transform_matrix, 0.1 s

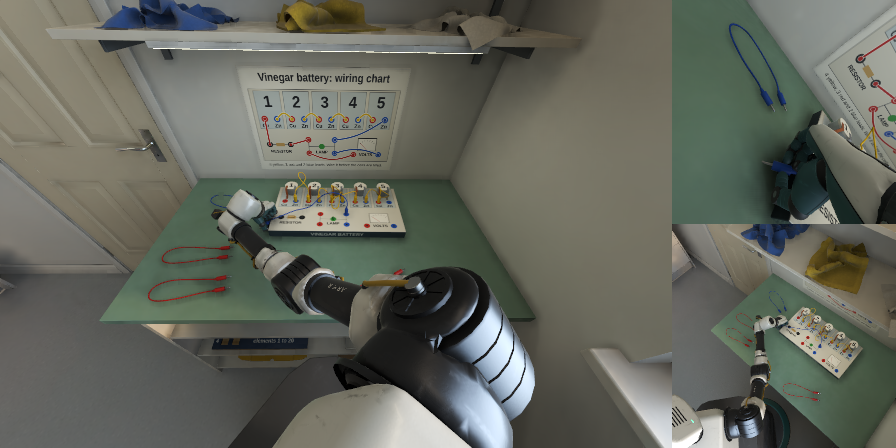R 627 -364 861, -12 -13 -98, 75 -66 0, 4, tips 18 33 107, 18 60 108, 6 44 74, -10 40 66, -22 39 60. Base. Head -50 45. Camera 54 -66 1483, 44 -54 -72, -77 -64 1
matrix: 0.651 0.750 -0.119 0.627 0.739 -0.662 -0.129 -0.364 -0.175 -0.004 -0.985 0.861; gripper: 0.004; thumb: 0.018 0.033 0.107; index: 0.018 0.060 0.108; middle: 0.006 0.044 0.074; ring: -0.010 0.040 0.066; little: -0.022 0.039 0.060
base: 0.000 0.000 0.000
head: -0.881 0.785

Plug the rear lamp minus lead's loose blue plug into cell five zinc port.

gripper: 0.000; thumb: 0.018 0.035 0.107; index: 0.018 0.055 0.108; little: -0.021 0.039 0.060
